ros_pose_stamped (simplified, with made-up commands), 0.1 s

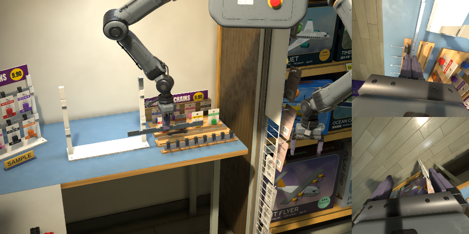R 50 -240 100, 0 0 -100, 0 100 0, 94. L 169 370 117, 0 0 -100, 89 46 0, 6. Base. Camera -1506 30 992, 89 16 -44, 17 -99 -1
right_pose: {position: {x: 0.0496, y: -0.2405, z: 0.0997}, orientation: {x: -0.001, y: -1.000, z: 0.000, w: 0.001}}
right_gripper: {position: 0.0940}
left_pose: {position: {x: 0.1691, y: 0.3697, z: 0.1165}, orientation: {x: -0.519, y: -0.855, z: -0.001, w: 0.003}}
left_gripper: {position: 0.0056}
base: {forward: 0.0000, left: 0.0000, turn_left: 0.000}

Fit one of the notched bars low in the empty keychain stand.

right_pose: {position: {x: 0.0496, y: -0.2401, z: 0.0997}, orientation: {x: -0.001, y: -1.000, z: 0.000, w: 0.001}}
left_pose: {position: {x: 0.1459, y: 0.4148, z: 0.1315}, orientation: {x: -0.519, y: -0.854, z: -0.001, w: 0.003}}
left_gripper: {position: 0.0000}
base: {forward: -0.0001, left: 0.0000, turn_left: 0.000}
